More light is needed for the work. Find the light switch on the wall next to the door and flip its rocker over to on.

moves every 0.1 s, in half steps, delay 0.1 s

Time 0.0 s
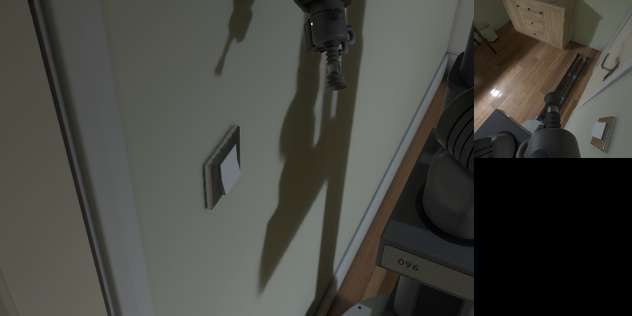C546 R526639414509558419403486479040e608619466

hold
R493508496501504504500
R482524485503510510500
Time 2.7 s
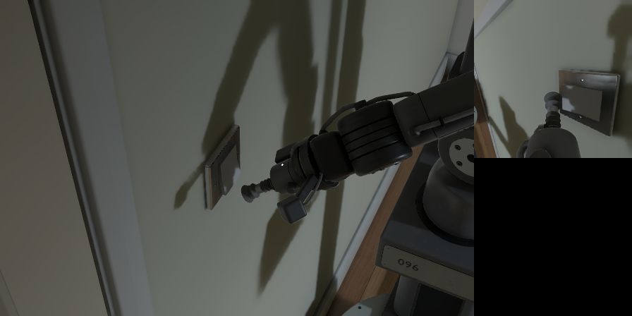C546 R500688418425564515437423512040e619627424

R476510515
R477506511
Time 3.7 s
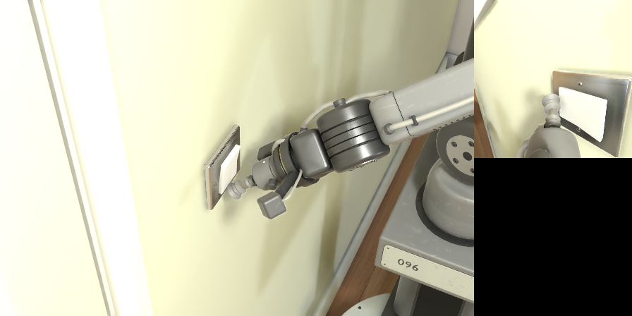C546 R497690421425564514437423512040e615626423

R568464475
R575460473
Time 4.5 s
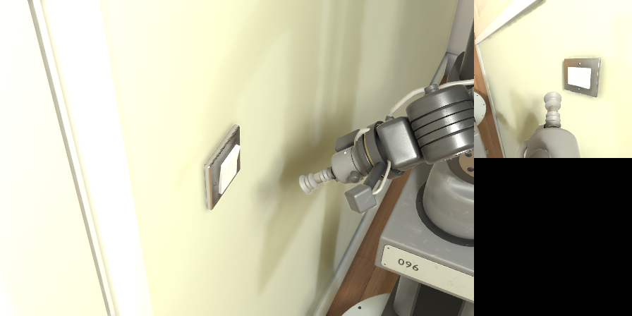C546 R519678412425564514437423512040e639635431

hold
hold
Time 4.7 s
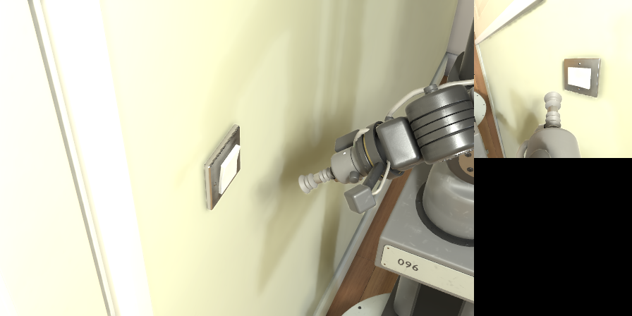C546 R519678412425564514437423512040e639635431

hold
hold
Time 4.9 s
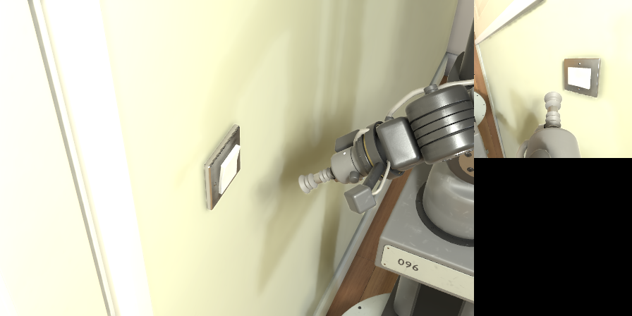C546 R519678412425564514437423512040e639635431

hold
hold
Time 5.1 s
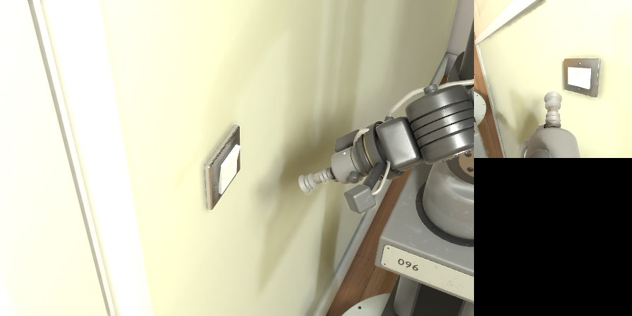C546 R519678412425564514437423512040e639635431

hold
hold
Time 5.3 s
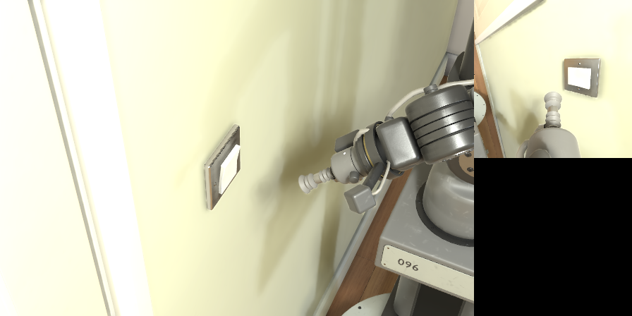C546 R519678412425564514437423512040e639635431

done
